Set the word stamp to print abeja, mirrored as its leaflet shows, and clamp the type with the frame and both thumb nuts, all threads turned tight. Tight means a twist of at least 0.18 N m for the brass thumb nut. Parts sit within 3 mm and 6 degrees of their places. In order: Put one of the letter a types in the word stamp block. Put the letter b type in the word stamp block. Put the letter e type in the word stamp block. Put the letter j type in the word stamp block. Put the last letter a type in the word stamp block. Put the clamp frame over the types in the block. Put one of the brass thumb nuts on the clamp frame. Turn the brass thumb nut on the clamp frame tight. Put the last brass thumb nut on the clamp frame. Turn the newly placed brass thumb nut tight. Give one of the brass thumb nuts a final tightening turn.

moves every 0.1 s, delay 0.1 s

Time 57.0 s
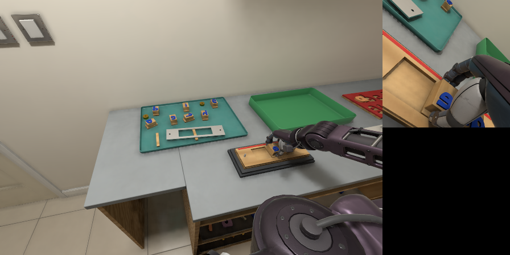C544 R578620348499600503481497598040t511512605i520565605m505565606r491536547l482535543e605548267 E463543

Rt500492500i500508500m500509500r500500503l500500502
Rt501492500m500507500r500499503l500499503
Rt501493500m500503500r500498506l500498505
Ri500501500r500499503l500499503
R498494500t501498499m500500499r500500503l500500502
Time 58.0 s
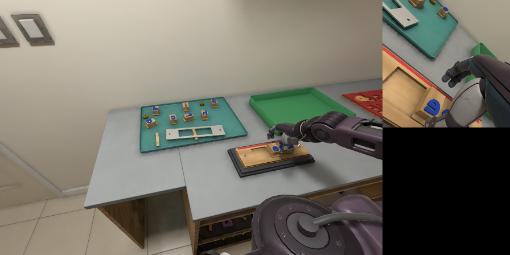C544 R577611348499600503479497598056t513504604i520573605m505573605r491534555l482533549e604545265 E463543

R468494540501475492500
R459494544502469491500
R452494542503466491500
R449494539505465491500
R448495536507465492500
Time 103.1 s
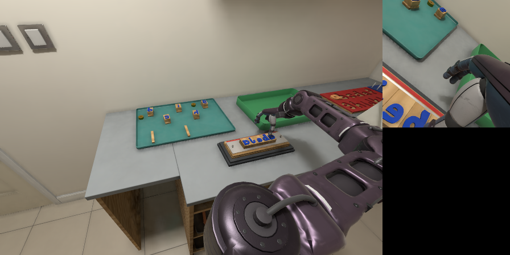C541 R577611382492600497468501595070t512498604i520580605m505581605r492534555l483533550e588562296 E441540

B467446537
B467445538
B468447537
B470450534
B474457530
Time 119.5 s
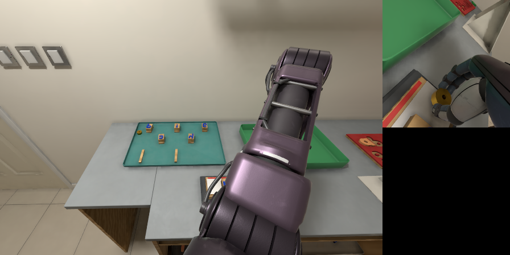C541 R577641333505600504599495511021t513523604i519557605m505557605r492536547l482535543e553533330 E441540

R500500500500523500500
R501500500500537500500
R501500500500548500500
R500500500500556500500t503517495i499495499e507509499
R500500500500560500500
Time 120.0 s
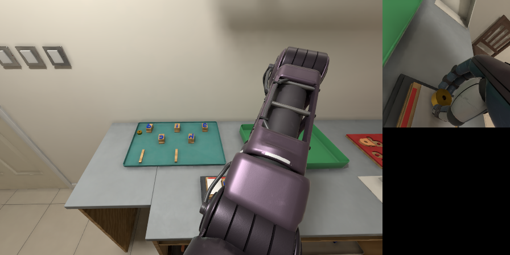C541 R577641334506600502593495464021t512522604i519555604m505557604r492536547l482535543e553533331 E441540

R500500499500561501500
R500500499500562501500
R500500499500561501500
R500500499500561500500
R499500499499561500500
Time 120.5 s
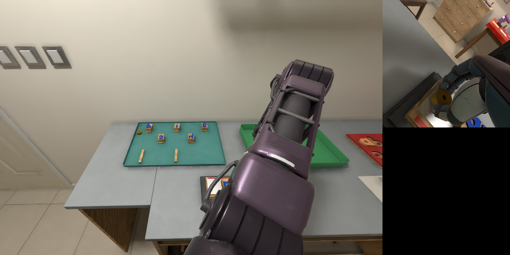C541 R577641333504600496514495401021t512523604i519556605m505557605r492536547l482535543e558540329 E441540

R499501499500561500500
R499501499500562501500
R499500499500562500500
R499500499500561500500e509508495
R499500499500561500500
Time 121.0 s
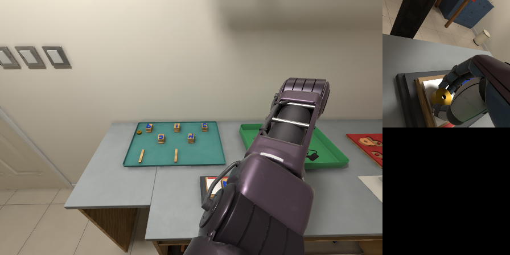C541 R577641333498600494420495441021t513523604i519557605m505557605r492536547l482535543e561547329 E441540

R499500499501560500500i499493498
R498500499501561500500
R498500499500561500500
R498500500500560500500e512483485
R498500500500560500500
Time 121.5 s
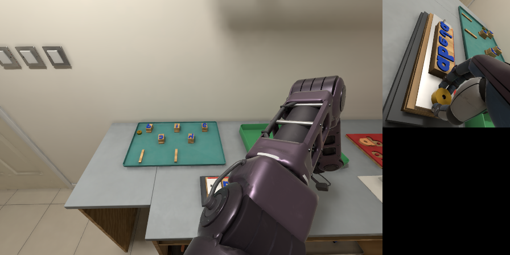C541 R577641333494600499406495533021t513523604i519557605m505557605r492536547l482535543e565544325 E441540

R498500500500561500500
R498500501500561500500
R498500501500561500500
R498500501500560500500e497493500
R498500501499559500500e483499517
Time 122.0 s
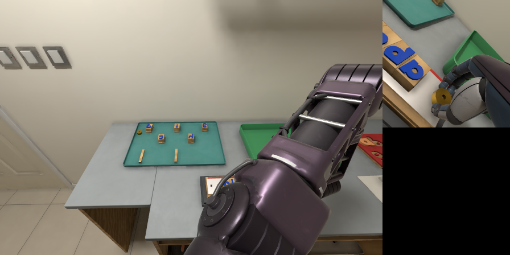C541 R577641334496600505494494600021t514523604i519557605m505557605r492536547l482535543e571535316 E441540

R499500500499541499500e481502520
hold
R499500500500504499500
hold
hold
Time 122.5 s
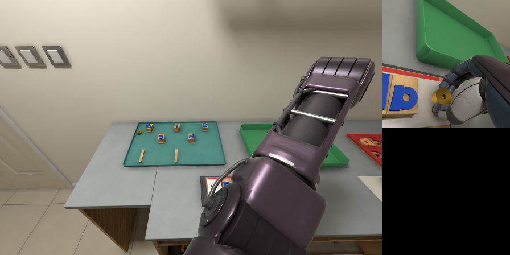C541 R577641333499600506550496586021t513524604i519557605m505558605r492536547l482535543e566534321 E441540

Rt501515495
Rt500509497i500495499m500495498
R500500500501498499500t500502500i500499500m500499500e497503504
R500500501500495500500t500498500i500502500m500502500e495503506
R500500501497489501500t500498500i500503500m500503500e494500505
R499500501494478501500
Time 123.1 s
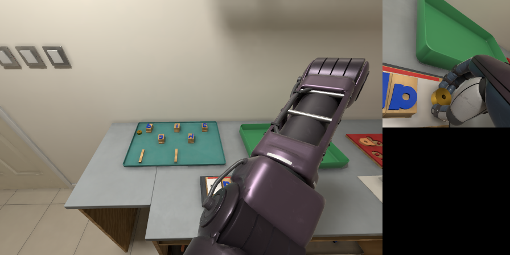C541 R577641333499600506548495588024t513522604i519558605m505558605r492536547l482535543e565534322 E441540

R499499502490461499500i499500500m500501500
R500498501490448498500i500499500
R501499500494442498500i500499500
R500499499498441499500
R498500499499440500500
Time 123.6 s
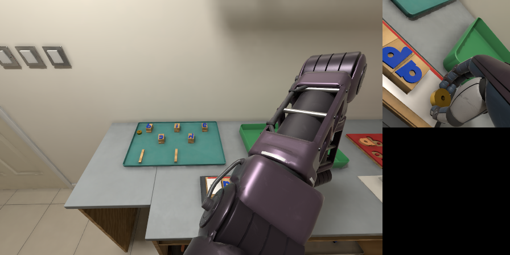C541 R577641334502600492481508598027t513520604i519559605m505560605r492536547l482535543e564533323 E441540

R498500499499441500500
R498500499500441500500
R498499498500441500500
R499499498500441500500
R499500499500441500500
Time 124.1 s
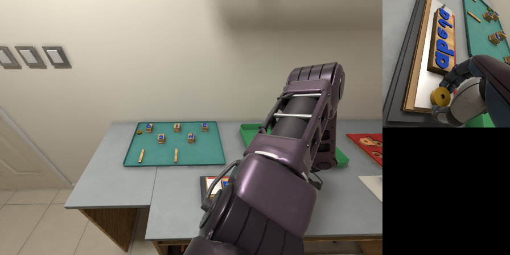C541 R577641333508600498406509532027t513520604i519559605m505560605r492536547l482535543e561539327 E441540

R499500499499441500500
R499500499499441500500
R499499499500442500500
R499499499500442500500
R499499499500442499500
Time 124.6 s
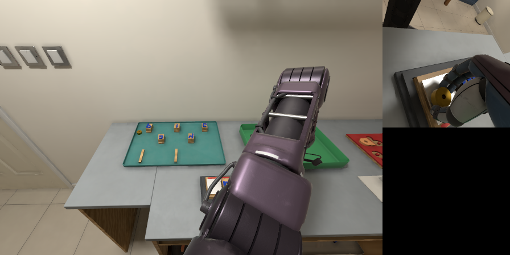C541 R577641333506600505419508442026t513520604i519559605m505560605r492536547l482535543e558541330 E441540

R500500499500441499500
R500499500500441499500t500499500
R499499500500441500500
R499499500500441500500t500498500i500501500r500499504l500499503
R499499500500443499500
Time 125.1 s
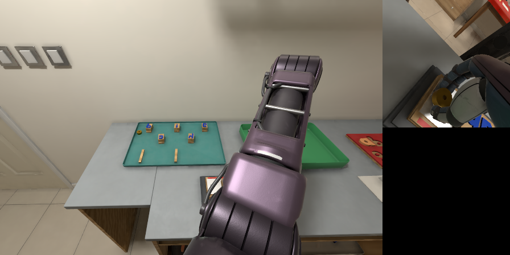C541 R577641333498600509520509402027t513520604i519559605m505560605r492536547l482535543e551535332 E441540

R499499500500444499500l500499503
R499499500500450499500i501501500r500499503l501499503
R497500498500470500500t500499500m500501500l501499503
R497500498500489501500r500499503
Rt500499501
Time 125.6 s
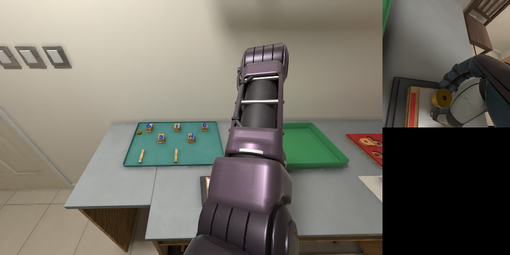C541 R577641334493600504587508451029t513518604i520560605m505560605r492534553l482533548e537533337 E441540

R501499499500500500500r500500502l500500501
Rt500501500l500500501
Rt500505500i500496501m501496501
R500500498500501499500t500505500
R500501498500502499500t500505500i500495500m500496500
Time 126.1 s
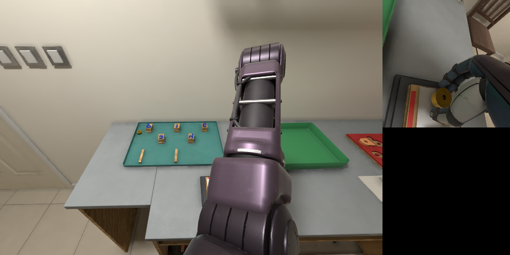C541 R577641334492600504588509453029t513519604i520560605m505560605r492534555l482533550e537532337 E441540

R500501499500503500500t500502500i500495500m500500499
R500500499500508500500t500507499i500496499m500497499
R500500499500516500500t501514496i499493498m500494498r500500497l500500498
R500500499500530499500t502519494i499492497m499491497l501500498
R500500498500546500500
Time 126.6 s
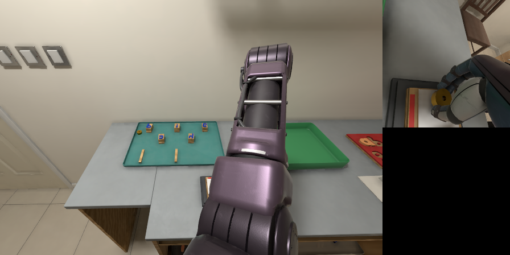C541 R577641333493600505581508442022t512522605i520555606m506557605r492534555l482533549e541532336 E441540

R499499498500556500500t503519494i499492498m499491497r500500498l501500498
R499500498500559501500r500500498
R498500499500559500500r500500498l500500498
R498499499500559500500
R499499499500559500500i498491497r500500498l500500498
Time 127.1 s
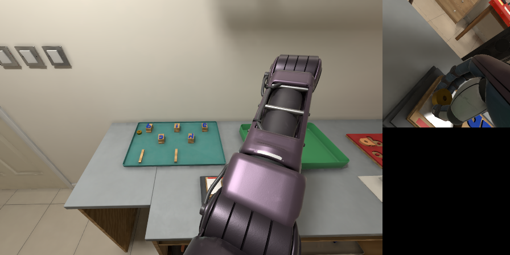C541 R577641333500600508502508400020t512523604i521555605m505557605r492534551l483533546e553537331 E441540

R499500500500560500500
R499500500500559500500
R499499500501559500500t504518494r500501498l500501499
R499499501501558499500
R499499501500559499500
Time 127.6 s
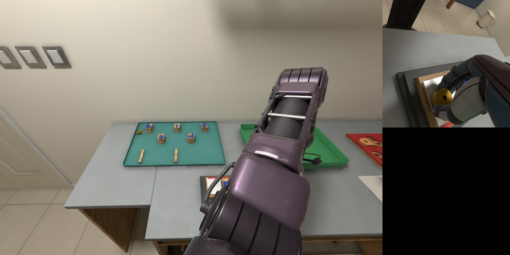C541 R577641333507600504415508448020t512523604i520555605m505557605r492534549l482533544e558542330 E441540

R499499501500559500500
R500499500500560500500t501517495r499501499l500501499
R500499500500559499500e508490491
R500499500500559499500
R500499500500559499500
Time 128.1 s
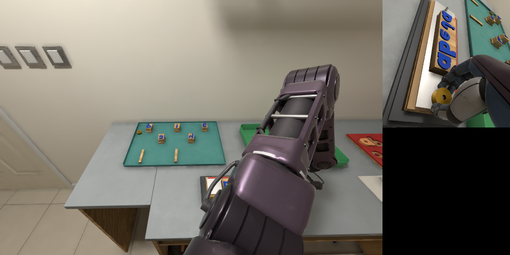C541 R577641333507600496412508548020t514523604i520556605m505557605r491535547l482534543e562539327 E441540

R500499500500560499500
R501499500500559500500
R500499500500558500500
R501499500500559499500
R500499500500560499500t500518494m501491497r500501500
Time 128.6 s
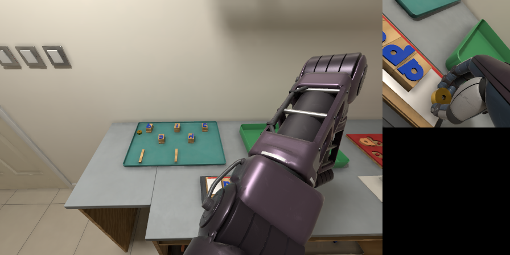C541 R577641333500600492497508600021t514523604i520556605m505557605r491535547l482535543e564532322 E441540

R500499499500545499500
R500499498500522500500
R500499498500506500500
hold
hold
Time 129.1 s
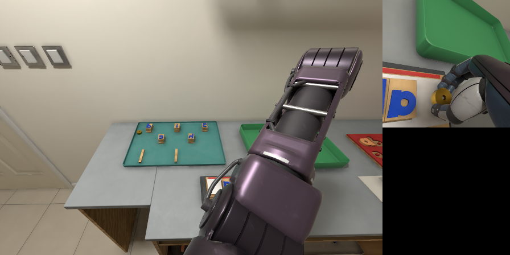C541 R577641333495600493555509583021t513523604i520555605m506557605r491536547l482535543e561531323 E441540

R500499499500499500500t500513497i499493499m499493498
R500499499500497500500t500504499i500498499m500498499
R500499499500491500500t500499500i500501500m500501500
R500499499500482499500t500497500i500503500m500503500
R499499500501466499500t499496500i500504500m500504500
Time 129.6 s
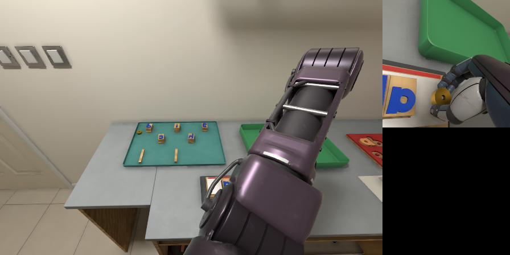C541 R577641333496600493548509587024t514521605i521557606m506558605r491536547l482535543e561531323 E441540

R499499500501450500500
R499500500501443500500m500501500
R499500499500441500500i499501500r500500503l501498502
R498500499500440500500r500498505l500499505
R498499498500441500500r500497504l500499503
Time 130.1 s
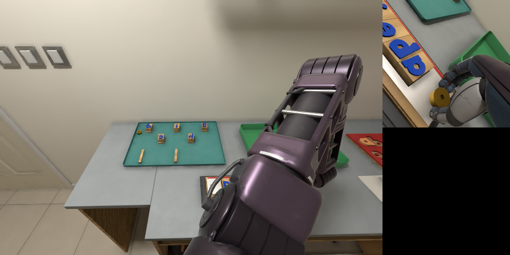C541 R577641334503600494462507592030t513518605i520561606m506561605r491536549l482533544e563534323 E441540

R498500498500441500500r500499504l500500502
R499500498499441500500m499500500r500500504l500500501
R499500499499441500500
R498499499499441500500l500500501
R498499499500442500500l501500501
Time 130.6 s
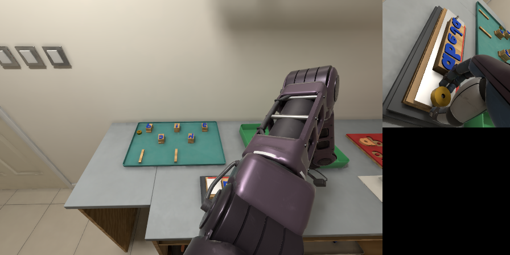C541 R577641333507600499401507513031t513518605i520561606m505561605r491534555l482533547e561541327 E441540

R499499499500442500500l501500501
R499500499500442500500l500500501
R499500499500441500500l500500502
R499499500500441499500
R500499500500441499500
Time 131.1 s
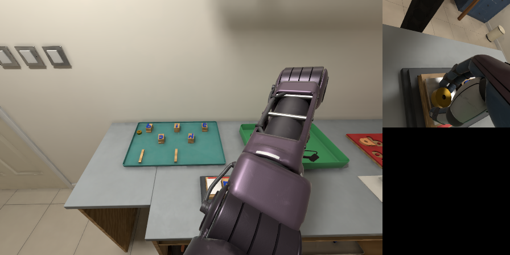C541 R577641333504600506439507421030t513518605i520561606m505561605r491534555l482533549e557541330 E441540

R499499499500441499500
R499499499500442500500
R499499500500441500500
R499499500500441499500
R499499500500442499500
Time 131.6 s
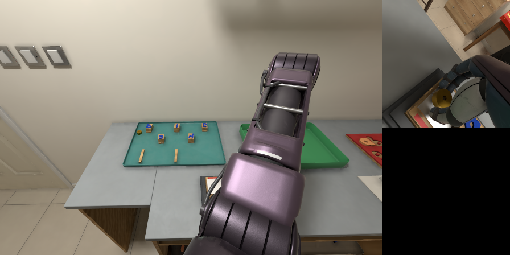C541 R577641333497600507538508408030t513518605i520561606m505561605r491534555l482533550e551535332 E441540

R498499499500446499500
R497500499500464500500
hold
hold
R501499499500500500500
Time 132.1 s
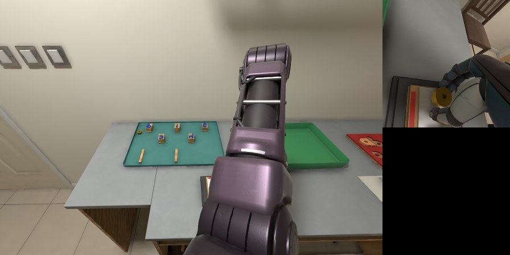C541 R577641333494600504585508447030t513518605i520561606m505561605r491534555l482533550e539532336 E441540

hold
hold
R499500499500501499500t499505500i500494500m500495500
R499500498
R499500498500502500500t500505500i500494500m500495500
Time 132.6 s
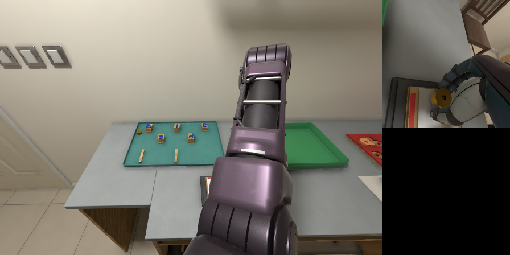C541 R577641333494600504585507447026t513520605i520558606m505559605r491534555l482533550e539532336 E441540

R499500499500504500500t500501500i500499500m500499500
R499500499500512500500t501508498i500496499m500497499r500500499l500500499
R499500499500521500500t501515496i499493498m500493497r500500497l501500498
R500500499500537500500t502519494i499491497m500491496
R500499499500550500500l501500498
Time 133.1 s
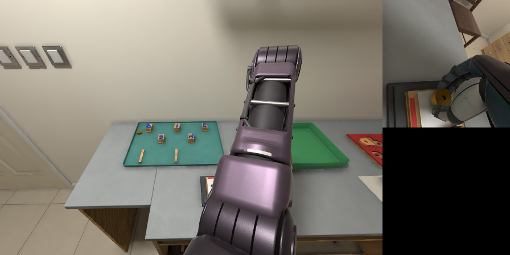C541 R577641333495600505571507429021t512522604i520555605m505557605r491534554l482533549e543532335 E441540

R499500498500556500500i499491498m500491497r500500498l501500498
R499499499500558500500t504518495r500500498
R499499499500559500500r500500498l500500498
R499500499500559500500
R499499499500559500500t505519494i498491497r500500498l500500498
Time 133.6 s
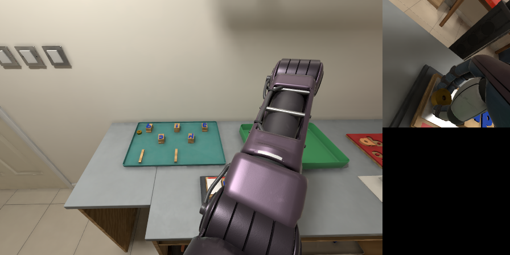C541 R577641333502600507479507402020t511523604i521554606m505557605r492534551l482533546e554538331 E441540

R499499500500558500500
R499500500500559500500
R499499500500559499500t504518494r500501498l500501499
R499499499500558499500
R500499499500558500500
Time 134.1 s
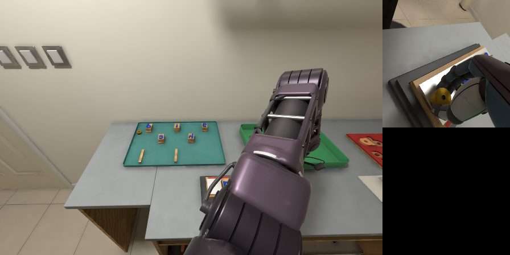C541 R577641333507600502406507468020t513523604i521555606m505557605r492534548l482534544e558542329 E441540

R500499500501559500500
R500499500500559499500
R500499499500559499500
R500499500500558500500
R500499500500558500500
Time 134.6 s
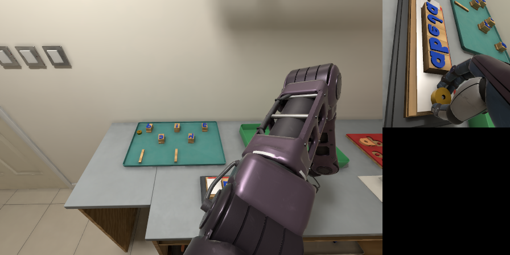C541 R577641333505600495424507565020t514523604i521555606m505557605r492535548l482534544e561540327 E441540

R499499500500558499500
R499499500500558499500
R499499499500559500500
R500499499500559500500
R500499499499555500500
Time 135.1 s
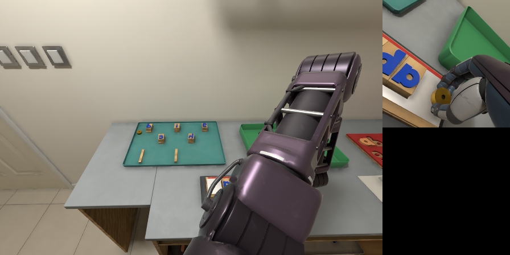C541 R577641333498600493517507598020t514523604i521555606m505557605r492535548l482534544e562533323 E441540

R499499499499535499500e496496501
R499499499500514499500
Rt501515496m500492497r500501499l500501499
R499499499500500500500t501513497i498491498m500493498
R499499499
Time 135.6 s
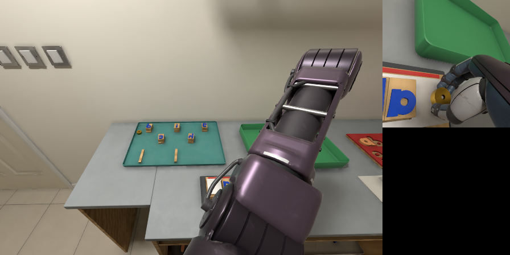C541 R577641333496600494555507583021t514523604i521555606m506557605r492536547l482535543e561531323 E441540

Rt501515495i497491497m499492497
R499499499500499500500t501508498i499495499m500496499
R499499499500498500500t500500499i501500500m500499500
R500499499500494500500t500498500i501502500m501502500
R499499499500488500500t500496500i500504500m500504500
R499499500501475499500t500496500i500504499m500504499
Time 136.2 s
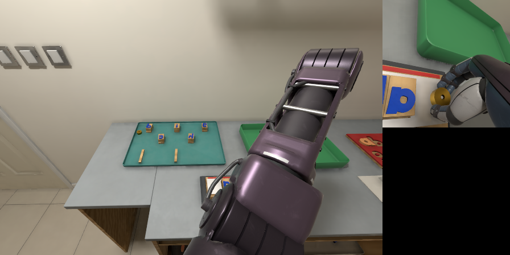C541 R577641333496600494550507586025t514521604i522558606m506558606r492536547l482535543e561531323 E441540

R499499500502457499500
R499500500502445500500t500498500i499502500m500501500r500499503l500499503
R499500499501441500500t499499500i499501500
R499500499500440500500t499500500r500498504l500498505
R498500499499440500500r500499505
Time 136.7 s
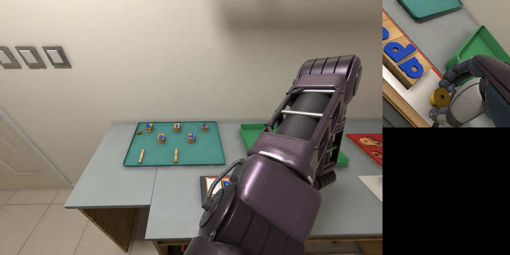C541 R577641333502600496471505596032t513517604i520561605m506562605r492535550l482534545e563534323 E441540

R498500499499440500500l500500502
R498500498500440500500l501500501
R498499498500441500500r500500502l501500501
R499499499500441500500
R499500499499440500500l500500501
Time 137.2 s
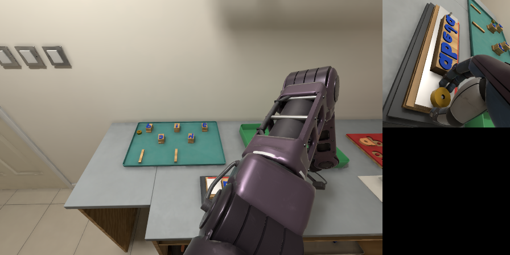C541 R577641333505600499402505521031t513517604i520561605m506562605r492534555l482533549e561541327 E441540

R499500499499441500500l500500501
R499500499500440500500
R499499499500440500500
R499499499500440499500
R499499500500440499500
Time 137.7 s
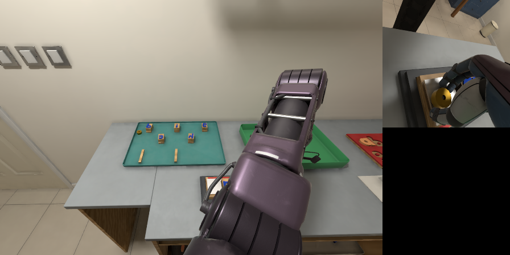C541 R577641333503600504433505426031t513517604i520561605m506562605r492534555l482533550e558542330 E441540

R499499500500440499500
R499499500500441499500
R499499500500441500500
R498499499500440500500
R499499499500441499500
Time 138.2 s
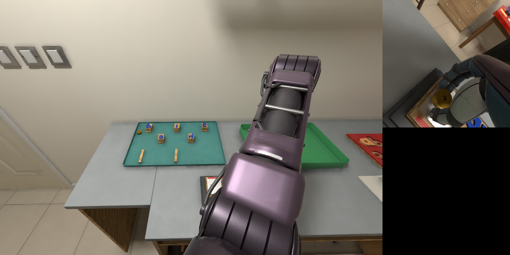C541 R577641333498600505532506405031t513517604i520561605m506562605r492534555l482533550e552536332 E441540

R499499500500444499500e473492510
R498500500500454500500
R497500499500473501500
R498499498500491500500
hold
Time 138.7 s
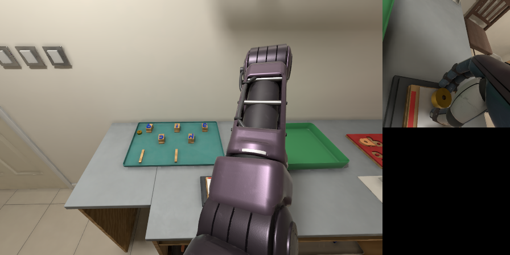C541 R577641333495600503588506453031t513517604i520561605m506562605r492534555l482533550e539533336 E441540

hold
R500500499t500503500i500497500m500496500
R499501499500501500500t500505500i500495500m500495500
R499501498500502500500m500494500
R499500499500504500500t500504500i500495500m500499500
R500499499500512500500t500502500i499499500m500498499
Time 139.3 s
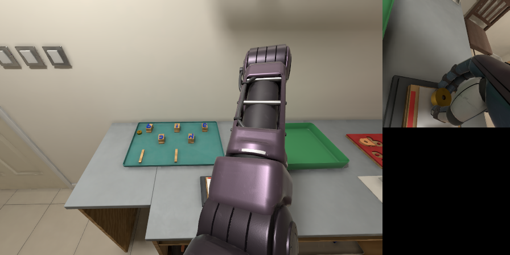C541 R577642333495600503587506451024t513521604i520557605m506558606r492534555l482533550e539533336 E441540

R500500499500521500500t501509498i499496499m499495498r500500499l500500499
R500500499500537499500t502515496i499494498m499491497r500500497l500500498
R500500499500551499500t502518495i499493498m499491497l501500498
R499500499500558500500t503519494i499492498m500491497l501500498
R499499499500559501500m500491497r500500498l501500498
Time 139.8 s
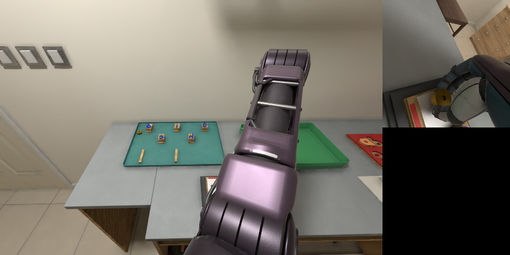C541 R578642333498600505554505416021t512522604i520555605m505556605r492534553l482533548e548534333 E441540

R499499499500559501500r500500498l500500498
R499500499500560500500r500500498l500500498
R499500499500559500500
R499499499500559500500t503517495r500500498l500500498
R499499499500559500500
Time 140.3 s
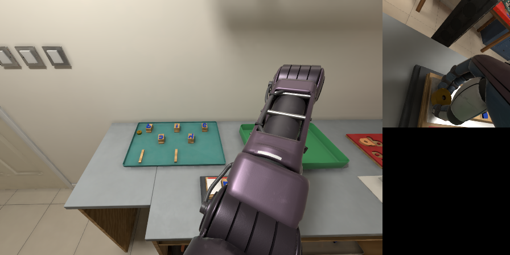C541 R577642333502600504454505411020t512523604i520555605m505557605r492533550l482533545e556541331 E441540

R499499500500559499500
R500500500500559499500r500501499l500501499
R500500500500560499500
R500499500501560500500
R500499500501559500500r499501499l500501499
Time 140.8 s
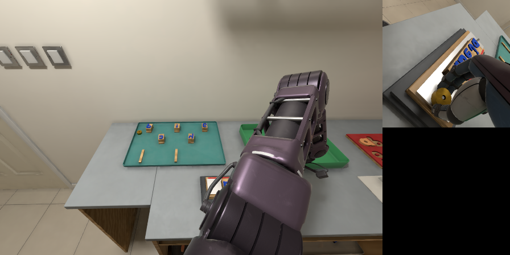C541 R577642333505600500400505495020t513523604i520555605m505557605r492534548l482534543e560544329 E441540

R500499500500559499500e507489492
R500499500500559499500
R500499500500559500500
R500499500500559500500t501517495r500501499
R500499500500559500500
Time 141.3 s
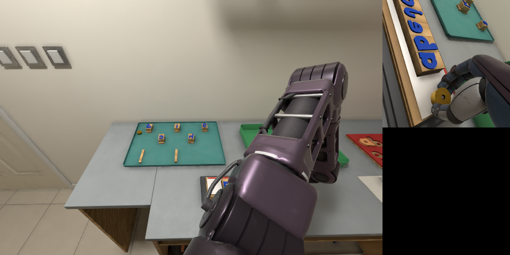C541 R577642333503600496446505584020t513523604i521556605m505556605r491535548l482535543e563538325 E441540

R500499500500559500500
R500499500500559500500
R500499499499555499500
R499499499499536499500
R499499499500515500500
